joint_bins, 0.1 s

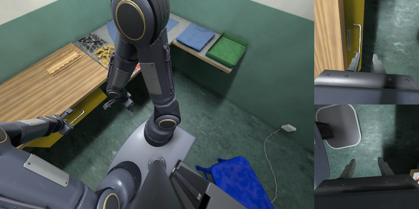R joints -33 24 -22 135 -23 29 -51, 303 -158 912, 0 0 -100, 99 -11 0, 60. L joints -33 50 -34 105 25 9 -109, 546 134 881, 42 -4 -91, -90 7 -42, 34. Torso joints 542. Base. Head -55 66. Camera 7 -49 1532, 23 -33 -91, -82 -57 0

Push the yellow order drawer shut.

done
